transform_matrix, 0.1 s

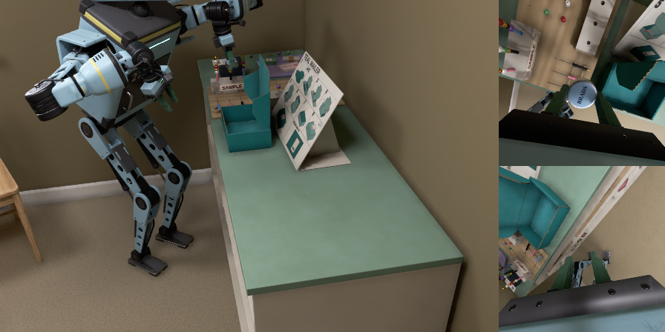R 415 -242 217, 14 37 -92, 5 -93 -37, 32. L 396 166 221, 12 13 -98, 72 -70 0, 49. Base. Camera 1446 -1422 918, -45 72 -53, 86 50 -5
right matrix: 0.990 0.046 0.136 0.415 -0.008 -0.928 0.373 -0.242 0.144 -0.370 -0.918 0.217; gripper: 0.032
left matrix: 0.688 0.716 0.123 0.396 0.704 -0.698 0.128 0.166 0.177 -0.002 -0.984 0.221; gripper: 0.049
base: 0.000 0.000 0.000

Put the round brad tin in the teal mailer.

right matrix: 0.990 0.046 0.135 0.415 -0.007 -0.928 0.373 -0.242 0.143 -0.371 -0.918 0.217
left matrix: 0.706 0.697 0.126 0.409 0.686 -0.717 0.125 0.118 0.177 -0.002 -0.984 0.208; gripper: 0.039
